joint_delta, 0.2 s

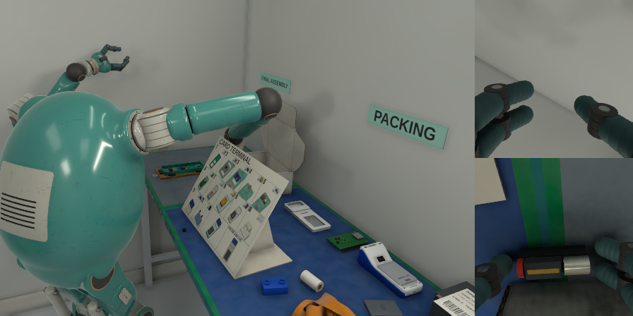R joints 106 79 -115 112 83 -54 13, 449 -333 18, 9 -8 -99, 72 69 1, 67, tips 0 -43 146, 12 41 147, -12 42 147. L joints 48 54 9 129 -154 54 72, 567 279 491, 95 -19 23, -7 61 79, 33, tips 0 26 146, 12 -24 147, -12 -25 147. Torso joints 449. Base. Camera -792 -803 659, 87 34 -35, 37 -93 4

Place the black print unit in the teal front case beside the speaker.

R500500500501500500500492t500505500i500495500m500495500 L500500500500500500500499t500500500i500500500m500500500 B500500500
